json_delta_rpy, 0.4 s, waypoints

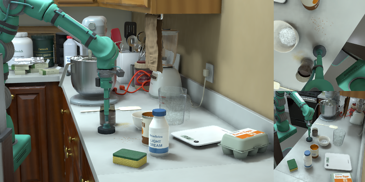R 41 -450 17, 0 -1 -100, -79 62 0, 0. Camera -1678 -620 523, 98 3 -20, 3 -100 0

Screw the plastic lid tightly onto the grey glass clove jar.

{"arm": {"position": {"x": 11.4, "y": 1.2, "z": 96.3}, "rotation": {"roll": 0.4, "pitch": -0.1, "yaw": 5.0}}}
